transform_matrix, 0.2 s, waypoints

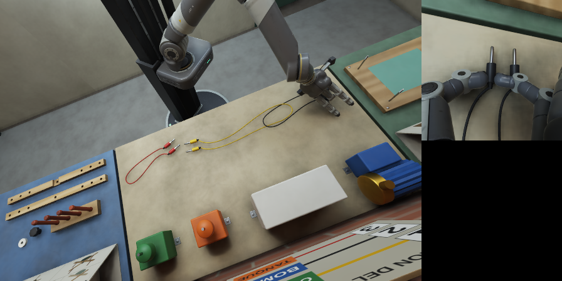R 745 129 10, 45 45 -77, 81 -57 14, 9, tips 0 -18 157, 30 116 165, 0 14 159, -30 116 164. Base. Camera 686 -518 761, -33 26 -91, 85 50 -16
matrix: 0.378 0.810 0.449 0.745 0.686 -0.570 0.452 0.129 0.622 0.137 -0.771 0.010; gripper: 0.009; thumb: 0.000 -0.018 0.157; index: 0.030 0.116 0.165; middle: 0.000 0.014 0.159; ring: -0.030 0.116 0.164
base: 0.000 0.000 0.000

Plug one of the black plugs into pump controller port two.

matrix: 0.381 0.811 0.444 0.744 0.684 -0.570 0.455 0.130 0.622 0.131 -0.772 0.008; gripper: 0.000; thumb: 0.000 -0.007 0.151; index: 0.030 0.111 0.169; middle: 0.000 -0.004 0.150; ring: -0.030 0.110 0.168
